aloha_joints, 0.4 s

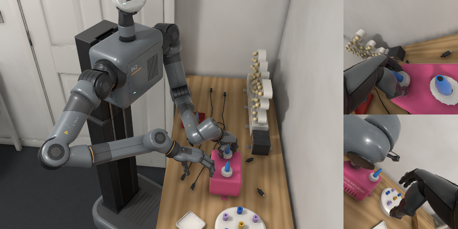R joints 11 74 -48 137 1 -41 59, 480 -141 230, 33 7 -94, 82 48 32, 75, tips 16 1 123, 28 92 124, 6 92 125, -17 92 121. L joints 15 2 -41 92 -25 -115 105, 487 92 122, -1 0 -100, -35 -94 0, 38, tips 16 -20 123, 26 -74 125, 6 -74 124, -15 -70 121. Torso joints 771. Base. Camera 890 -936 1284, -42 63 -66, 83 56 0
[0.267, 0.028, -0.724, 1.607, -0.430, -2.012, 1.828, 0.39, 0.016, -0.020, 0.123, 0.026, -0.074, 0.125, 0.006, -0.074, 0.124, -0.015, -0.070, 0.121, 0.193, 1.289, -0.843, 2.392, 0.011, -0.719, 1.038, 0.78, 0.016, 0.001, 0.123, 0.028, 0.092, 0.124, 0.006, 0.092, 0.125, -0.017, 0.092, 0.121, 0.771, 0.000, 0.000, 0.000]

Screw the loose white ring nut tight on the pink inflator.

[0.198, 0.235, -0.811, 1.823, -0.344, -1.765, 1.485, 0.21, 0.021, -0.054, 0.112, 0.024, -0.053, 0.119, 0.006, -0.062, 0.121, -0.015, -0.067, 0.121, 0.196, 1.286, -0.845, 2.390, 0.013, -0.720, 1.037, 0.78, 0.017, 0.001, 0.123, 0.027, 0.092, 0.124, 0.006, 0.092, 0.125, -0.016, 0.092, 0.121, 0.771, 0.000, 0.000, 0.000]
